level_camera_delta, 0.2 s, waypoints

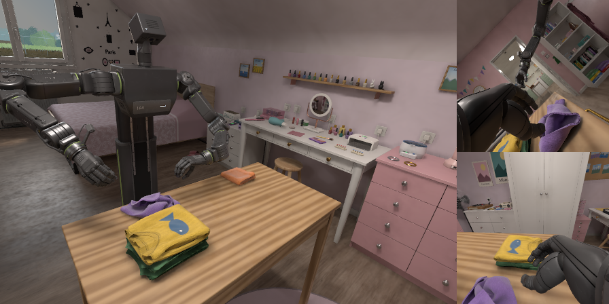R -347 397 700, 60 73 34, 50 -1 -87, 24, tips 13 21 104, 17 57 105, 4 58 105, -11 58 102, -23 59 92. L -157 476 881, -46 80 -38, 67 60 44, 25, tips 13 -20 105, 18 -58 105, 3 -58 105, -10 -59 102, -23 -61 92. Base. Camera 1387, 3 37 93, 100 -8 0

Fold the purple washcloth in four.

R493494493505490489501t500500500i500500500m500500500r500501500l500500500 L476509479493504505501t500500500i500499501m500500500r500500500l500500500 B500500500
